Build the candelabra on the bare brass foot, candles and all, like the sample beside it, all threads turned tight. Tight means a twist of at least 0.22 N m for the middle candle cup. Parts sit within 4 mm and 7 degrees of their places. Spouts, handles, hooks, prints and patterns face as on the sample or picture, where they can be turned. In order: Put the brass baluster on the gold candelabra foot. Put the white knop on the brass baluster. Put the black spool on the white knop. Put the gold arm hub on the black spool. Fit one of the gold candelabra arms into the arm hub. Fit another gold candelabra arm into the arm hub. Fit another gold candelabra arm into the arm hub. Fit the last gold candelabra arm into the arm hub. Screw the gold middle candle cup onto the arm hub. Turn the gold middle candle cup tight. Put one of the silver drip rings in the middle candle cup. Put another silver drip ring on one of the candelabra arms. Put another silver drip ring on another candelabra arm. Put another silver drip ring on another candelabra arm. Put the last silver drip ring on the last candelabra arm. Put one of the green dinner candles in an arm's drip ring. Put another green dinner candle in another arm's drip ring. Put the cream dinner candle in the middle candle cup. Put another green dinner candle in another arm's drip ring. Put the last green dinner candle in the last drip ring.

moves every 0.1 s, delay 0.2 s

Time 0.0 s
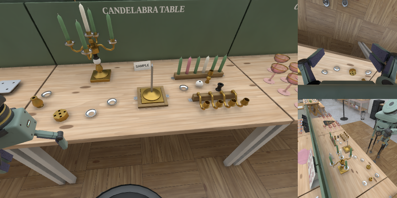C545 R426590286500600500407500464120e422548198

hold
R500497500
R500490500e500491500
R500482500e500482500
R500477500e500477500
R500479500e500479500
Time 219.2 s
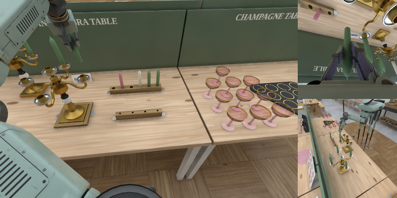C545 R414561396479585549408501460020e420544284

R444485475500491500500
R442489473500491500500
R443495471500491501500
R445500469500491501500
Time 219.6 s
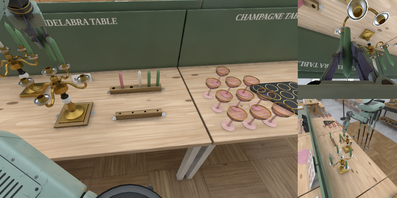C545 R389554386473585546414501449020e418544279

R450508471500492501500
R456516473500492500500
R470520482
R486518491500497500500
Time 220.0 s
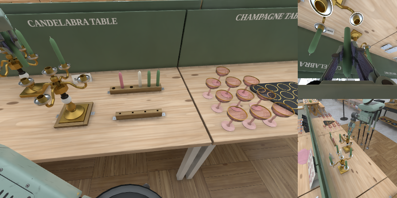C545 R367556374467584542421500439020e415544273

R497511497
R500504499
hold
hold
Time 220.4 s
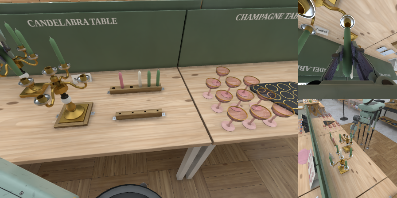C545 R361562370466584541423500436020e412548268

hold
R500502500
R499504500
R499506500499500499500
R499506501
R500506501500500499500
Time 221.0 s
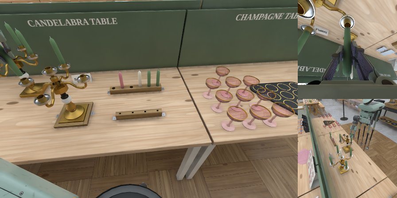C545 R361563370466585541423500436020e412548268

R499505500500500499500
R499505499
R499506500500500499500
R500506500
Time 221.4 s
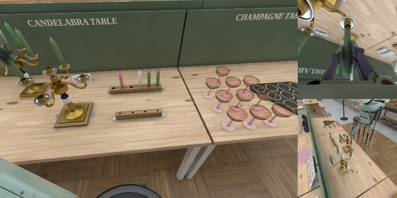C545 R361565370467585540423501436020e411549269

R500506500
R500505500
R500505500
R500505500
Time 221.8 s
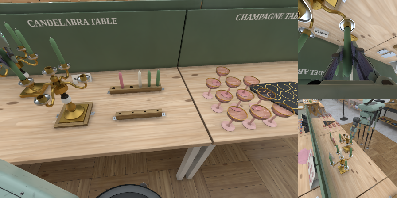C545 R361568370468586540424502436020e411551268

R500506500
R500507500
R500509500
R500510500
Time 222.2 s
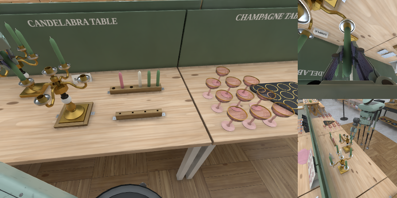C545 R361569370467585541424502436020e410552267

R499510500
R499511500
R499511500
R499511501
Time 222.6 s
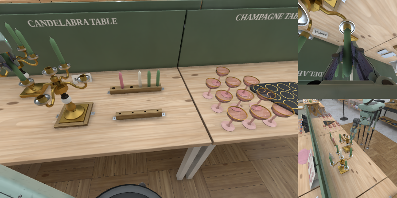C545 R361571370467585541423501436020e410553266

R499510501
R500511501
R500510500
R500507500
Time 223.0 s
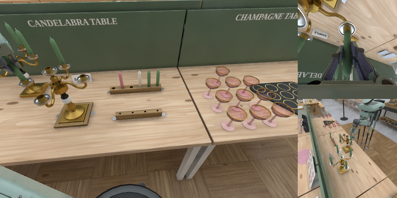C545 R360574370468585541423502436020e409554266

R501505501499501501500
R502503501
R502501501499500502500
R502500501499500502500
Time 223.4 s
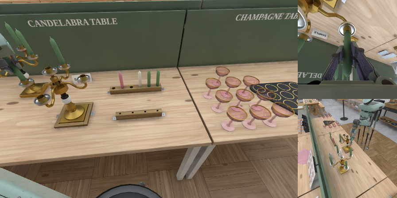C545 R361574370467585541423501436020e409554265

R502499501499500502500
hold
hold
R500500500
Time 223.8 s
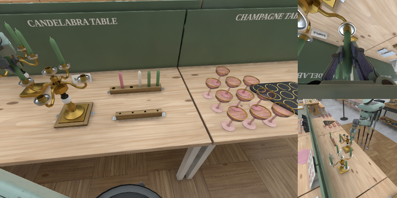C545 R362573370465584540423499436020e409553265

hold
R500500500500500500520
hold
hold
hold
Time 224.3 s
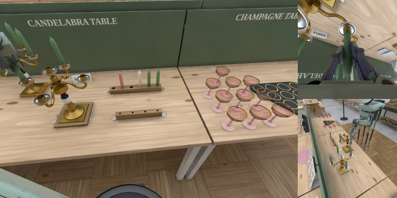C545 R362573370464584540423498436021e409553265

hold
hold
R501499499
R506497493
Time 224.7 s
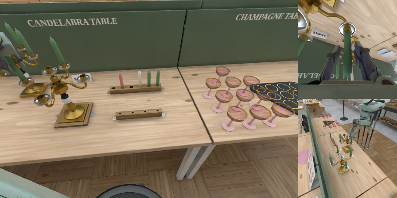C545 R362573370464584540423498436040e409553265

R511493486
R516491481
R522491479500501500500e496498478
R534496480499504500500
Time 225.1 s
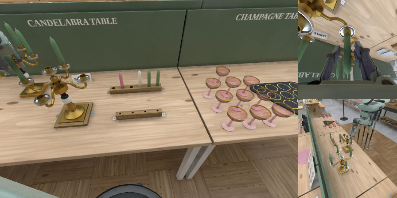C545 R365571367464584540423498436040e409552261

R547502481499507500500
R558508485500510499500
R563512488500511499500
R565515493499512499500
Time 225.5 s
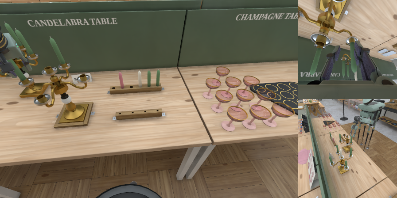C545 R380570358466584542419497441040e407552250

R565516498499513499500
R567517503499514498500
R566518506500514498500
R565519512500515499500
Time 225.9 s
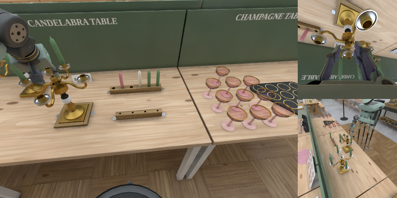C545 R407576356474584547411498455040e406554243

R563520517499515499500e499508526
R559522524499514499500e500509535
R556524529500514499500
R552525534500514499500
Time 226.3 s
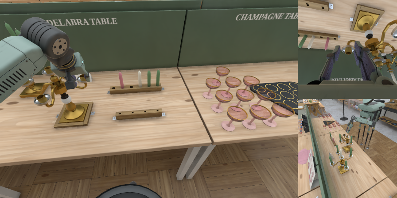C545 R433584361485585551403498474040e406556249

R549527537500513499500
R543529540500512499500
R541532542500512499500
R537533545500512500500
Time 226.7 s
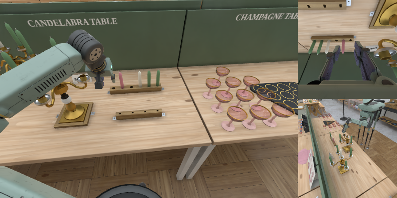C545 R455595375495585553400499493040e408560267

R534533546501511500500
R533535547501511500500
R530535547501510500500
R527535547501509500500e525525540
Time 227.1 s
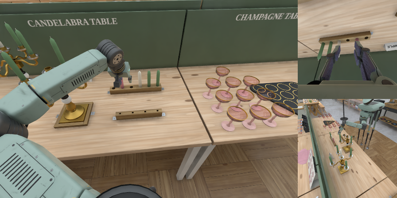C545 R470609394505585552400499510040e414566286

R523532545501507500500
R515524534501504500500
R508515523501502500500
R502507512
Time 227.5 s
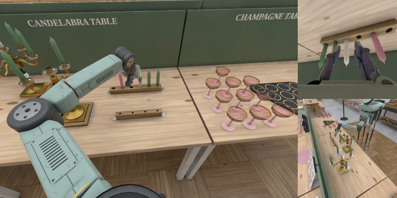C545 R482623412511585551402500522040e425575303

hold
hold
hold
hold
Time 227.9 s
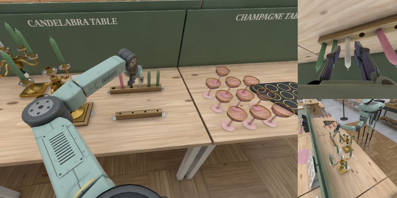C545 R483626417512585551403500523040e429578308

R501504507
R502508514500500499500
R504512519
R504513521
